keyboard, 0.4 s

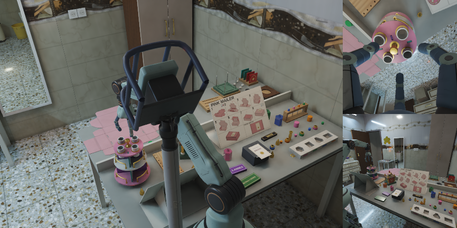R -253 920 1239, 1 100 -1, -64 0 -77, 80, tips 0 -50 148, 40 23 148, -42 24 148. Base. Camera 1271, -2 56 83, 100 4 0

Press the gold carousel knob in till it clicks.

> d9 r8 s9 z23 index 1 1 0
